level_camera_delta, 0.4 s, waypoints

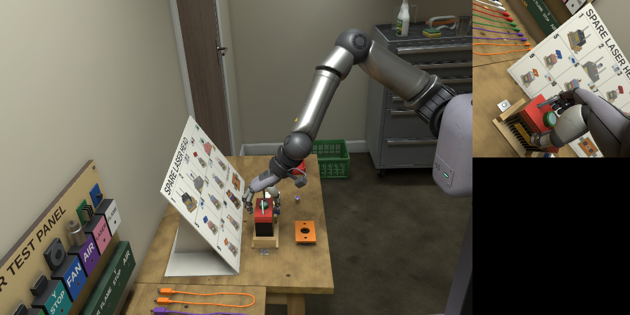R 12 634 830, 0 100 0, -100 0 3, 56, tips 12 4 105, 18 73 105, 3 73 106, -11 74 102. Base. Camera 734, -5 49 87, 100 10 0

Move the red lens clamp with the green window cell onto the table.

R500501500500501500483t500507500i500493500m500494500r500492500 B500500500
